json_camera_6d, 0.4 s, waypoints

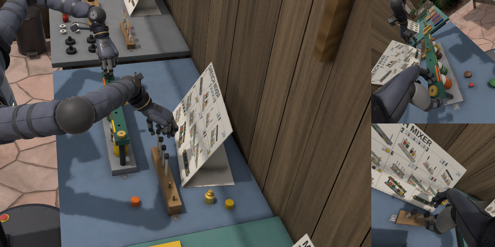R -85 31 1433, -5 76 64, 100 7 -1, 41, tips 15 19 124, 24 75 125, 6 75 125, -10 40 66, -21 39 60. L -332 -218 1705, -5 76 64, -45 -59 67, 45, tips 15 -16 124, 24 -77 126, 6 -77 125, -10 -41 66, -21 -40 59. Base. Camera 1129, 5 -76 -64
{"right": {"position": [-0.085, 0.031, 1.433], "rotation": [0.052, -0.641, 0.766, 0.997, 0.074, -0.006], "gripper": 0.041, "thumb": [0.015, 0.019, 0.124], "index": [0.024, 0.075, 0.125], "middle": [0.006, 0.075, 0.125], "ring": [-0.010, 0.040, 0.066], "little": [-0.021, 0.039, 0.060]}, "left": {"position": [-0.332, -0.218, 1.705], "rotation": [-0.891, 0.254, -0.377, -0.451, -0.593, 0.666], "gripper": 0.045, "thumb": [0.015, -0.016, 0.124], "index": [0.024, -0.077, 0.126], "middle": [0.006, -0.077, 0.125], "ring": [-0.010, -0.041, 0.066], "little": [-0.021, -0.040, 0.059]}, "base": [0.000, 0.000, 0.000]}

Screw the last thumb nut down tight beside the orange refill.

{"right": {"position": [-0.084, 0.032, 1.433], "rotation": [0.052, -0.641, 0.765, 0.997, 0.075, -0.005], "gripper": 0.041, "thumb": [0.015, 0.019, 0.124], "index": [0.024, 0.075, 0.126], "middle": [0.007, 0.076, 0.125], "ring": [-0.010, 0.040, 0.066], "little": [-0.021, 0.039, 0.060]}, "left": {"position": [-0.324, -0.220, 1.709], "rotation": [-0.891, 0.253, -0.376, -0.450, -0.593, 0.668], "gripper": 0.045, "thumb": [0.015, -0.016, 0.124], "index": [0.023, -0.077, 0.125], "middle": [0.006, -0.077, 0.125], "ring": [-0.010, -0.041, 0.066], "little": [-0.021, -0.040, 0.059]}, "base": [0.000, 0.000, 0.001]}
